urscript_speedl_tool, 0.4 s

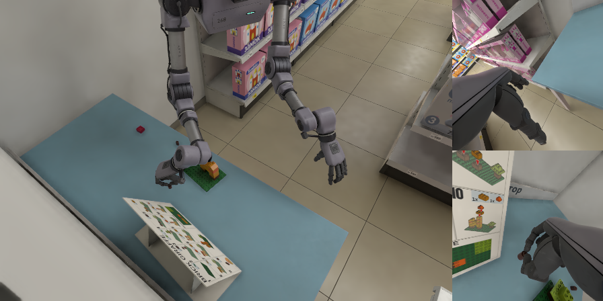R -277 1003 611, 0 100 1, -99 0 12, 0, tips 15 35 109, 21 53 110, 5 45 63, -12 42 56, -28 39 52. L 360 958 636, 0 100 0, -39 0 92, 96, tips 15 12 123, 26 -105 124, 5 -106 125, -16 -106 122, -40 -102 103. Base. Camera 1121, -3 79 61, 100 4 0

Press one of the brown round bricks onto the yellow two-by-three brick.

speedl(in_tool([0.000, 0.000, 0.000, 0.00, 0.00, 0.00]), a=5) # right
rq_move(255) # right
set_thumb([0.000, 0.000, 0.000]) # right
set_index([0.000, 0.000, 0.000]) # right
set_middle([0.000, 0.000, 0.000]) # right
set_ring([0.000, 0.000, 0.000]) # right
set_little([0.000, 0.000, 0.000]) # right
speedl(in_tool([0.000, 0.000, 0.000, 0.00, 0.00, 0.00]), a=5) # left
rq_move(0) # left
set_thumb([0.000, 0.000, 0.000]) # left
set_index([0.000, 0.000, 0.000]) # left
set_middle([0.000, 0.000, 0.000]) # left
set_ring([0.000, 0.000, 0.000]) # left
set_little([0.000, 0.000, 0.000]) # left
set_base([-0.041, 0.074, -0.001])
